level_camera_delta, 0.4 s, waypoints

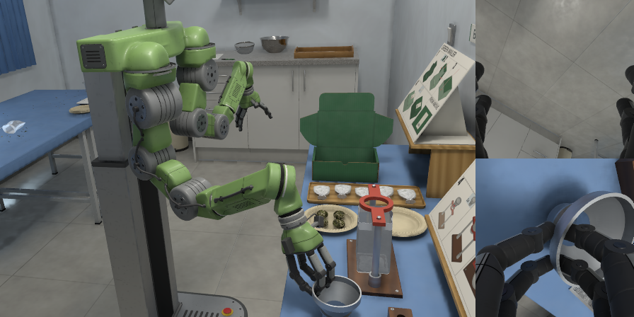R 147 637 818, 32 91 -28, 67 -42 -61, 0, tips 19 -5 146, 18 8 146, -18 6 146, -18 -7 146. L 42 572 1910, 16 94 30, -92 25 -30, 126, tips 18 74 147, 18 -74 147, -18 -74 147, -18 74 147. Base. Camera 706, -2 37 93, 100 5 0

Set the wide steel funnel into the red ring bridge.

R502460506500499500500t500534475i500455463m500455460r500543465 B500500500
